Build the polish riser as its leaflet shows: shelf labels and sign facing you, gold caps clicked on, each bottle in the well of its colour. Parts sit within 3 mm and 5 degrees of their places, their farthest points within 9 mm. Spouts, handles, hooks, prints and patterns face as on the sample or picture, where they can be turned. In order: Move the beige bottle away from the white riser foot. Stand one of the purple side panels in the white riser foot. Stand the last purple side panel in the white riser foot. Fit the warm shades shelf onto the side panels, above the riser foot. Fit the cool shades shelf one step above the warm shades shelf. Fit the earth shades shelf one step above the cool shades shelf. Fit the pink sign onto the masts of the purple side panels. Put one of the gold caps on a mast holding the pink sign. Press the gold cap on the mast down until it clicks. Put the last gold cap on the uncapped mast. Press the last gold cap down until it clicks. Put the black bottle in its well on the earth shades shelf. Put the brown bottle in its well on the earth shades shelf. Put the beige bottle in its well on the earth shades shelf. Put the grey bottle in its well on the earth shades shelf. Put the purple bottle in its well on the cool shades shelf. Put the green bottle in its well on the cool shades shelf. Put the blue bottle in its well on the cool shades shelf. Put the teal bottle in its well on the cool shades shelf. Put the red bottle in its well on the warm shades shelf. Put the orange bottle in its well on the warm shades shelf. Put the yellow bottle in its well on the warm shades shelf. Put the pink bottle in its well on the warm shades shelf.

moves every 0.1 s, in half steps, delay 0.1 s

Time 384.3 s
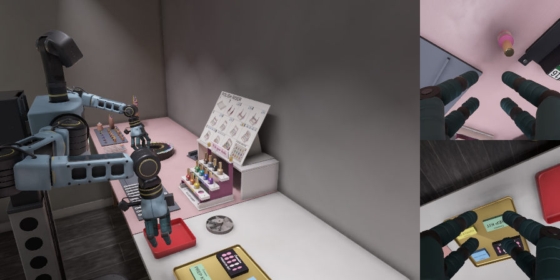C519 R470631416512599501490500600028t519478631i519522631m481522631r481478631e393569388 L408650628524596488544500590026t518521631i519479631m481479631r481521631e322575627

L466524544
L481516522
hold
hold
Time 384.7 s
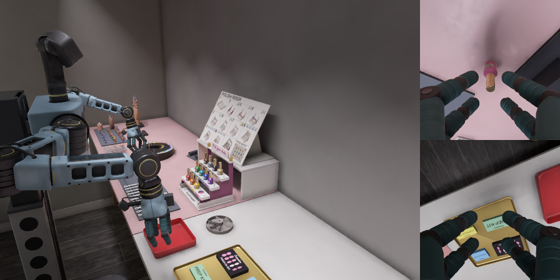C519 R470631417512599501490500600028t519478631i519522631m481522631r481478631e393569388 L400654638523596487549500587026t518521631i519479631m481479631r481521631e319574626

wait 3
L500498498
L502498496
hold
hold
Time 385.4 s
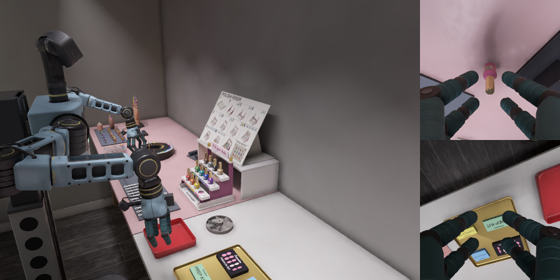C519 R470631416512599501490500600028t519478631i519522631m481522631r481478631e393569388 L400655638523597487549500587026t518521631i519479631m481479631r481521631e319574626

hold
hold
L500518500500508500500
L502536502500512500500
L502546502
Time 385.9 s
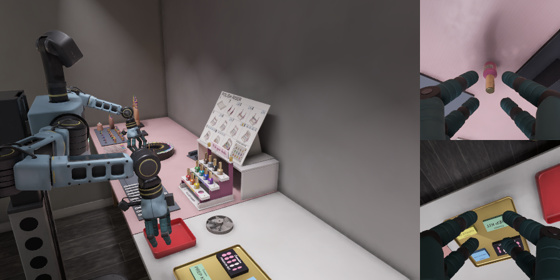C519 R470631416512599501490500600028t519478631i519522631m481522631r481478631e393569388 L401655638523597487550500587026t518521631i519479631m481479631r481521631e319574626

L500542502500506502500
L498528500
L498514500500502500500
L498504498
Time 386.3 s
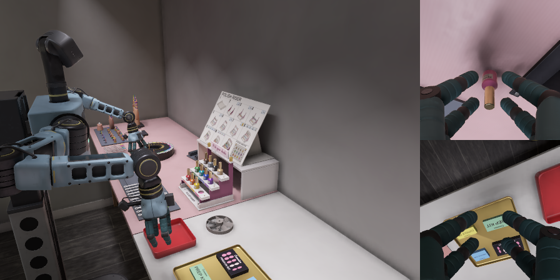C519 R470631417512599501490500600028t519478631i519522631m481522631r481478631e393569388 L401662638521597486554501584026t518521631i519479631m481479631r481521631e323576627

hold
hold
Lm500503501r500497501
hold
hold
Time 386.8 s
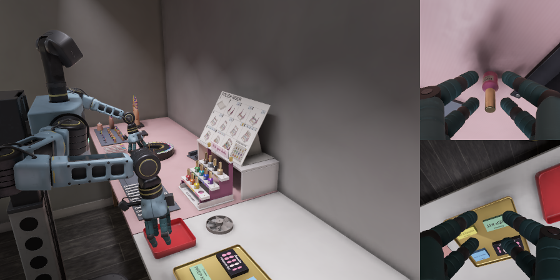C519 R470631416512599501490500600028t519478631i519522631m481522631r481478631e393569388 L401662638522597486554500584026t518521631i519479631m481479631r481521631e323576627

Lm500504500r500496500
Lm500505500r500495500
Lm500505499
Lm500505499r500495499
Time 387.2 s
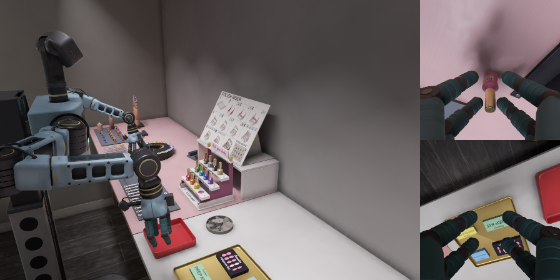C519 R470631416512599501490500600028t519478631i519522631m481522631r481478631e393569388 L401662638522597486554500584026t518521631i519479631m481484632r481516632e323576627

Lm500504499r500496499
Lm500504499r500495499
Lm500505499r500494498
Lr500493498
hold
Lm500506498r500493497
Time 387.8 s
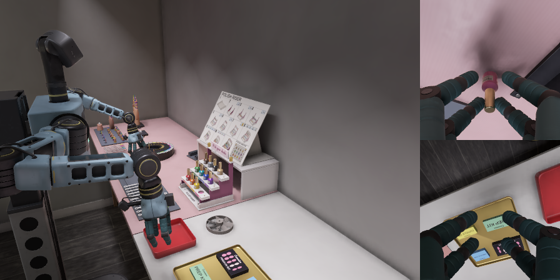C519 R470631416512599501490500600028t519478631i519522631m481522631r481478631e393569388 L401662638522597486554500584026t518521631i519479631m481487632r481513632e323576627

Lm500507498
L502490496500498500500
L509474491
L525456479500494500500
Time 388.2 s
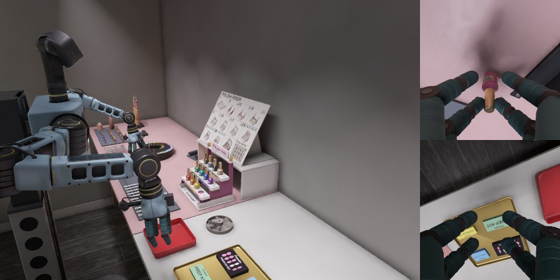C519 R470631416512599501490500600028t519478631i519522631m481522631r481478631e393569388 L401662638521597486554500584026t518521631i519479631m481487632r481512631e323576627

L545442461500490500500
L561438447500486500500
L570438438500486500500
L565448441500488500500
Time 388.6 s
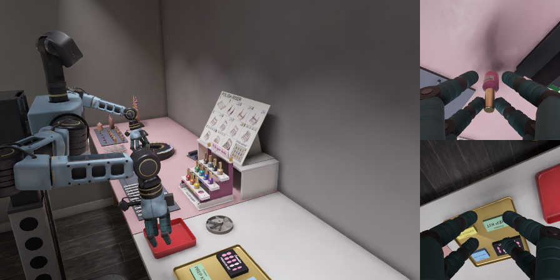C519 R470631416512599501490500600028t519478631i519522631m481522631r481478631e393569388 L407654633522597487550500587026t518521631i519479631m481487632r481512631e324576628

L552460452500490500500
L534476468
hold
hold
